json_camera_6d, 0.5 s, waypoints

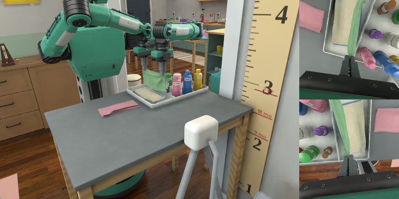R -27 -178 1216, 4 91 41, -78 28 -55, 3. L 67 -135 1110, 4 91 40, 78 -28 56, 3. Base. Camera 489, -5 -91 -41
{"right": {"position": [-0.027, -0.178, 1.216], "rotation": [0.619, 0.300, -0.726, -0.785, 0.282, -0.552], "gripper": 0.003}, "left": {"position": [0.067, -0.135, 1.110], "rotation": [-0.626, -0.291, 0.723, 0.779, -0.283, 0.560], "gripper": 0.003}, "base": [0.000, 0.000, 0.000]}

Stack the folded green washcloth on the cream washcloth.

{"right": {"position": [-0.001, -0.175, 1.253], "rotation": [0.551, 0.323, -0.770, -0.834, 0.255, -0.489], "gripper": 0.005}, "left": {"position": [0.083, -0.128, 1.140], "rotation": [-0.558, -0.314, 0.769, 0.829, -0.259, 0.496], "gripper": 0.005}, "base": [0.000, 0.000, 0.000]}
